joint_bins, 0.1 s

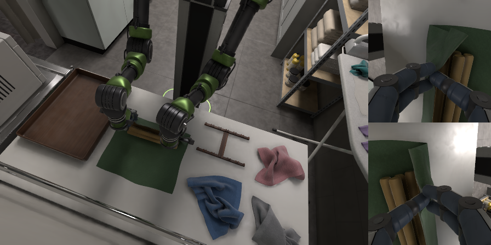R joints -13 28 84 -2 -105 -168, 548 -102 940, -54 0 -84, -84 0 54, 0, tips 0 -9 145, 12 0 146, -12 2 147. L joints -13 28 84 -2 -104 -167, 548 97 940, -53 0 -85, 85 0 -53, 0, tips 0 8 144, 12 -1 145, -12 -2 145. Torso joints 649. Base. Camera 864 177 1628, -48 -8 -87, -32 94 9

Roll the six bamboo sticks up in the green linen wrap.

129 134 113 128 131 128 0 128 128 128 128 128 128 128 128 128 129 134 114 129 131 128 1 128 128 128 128 128 128 128 128 128 128 128 128 128
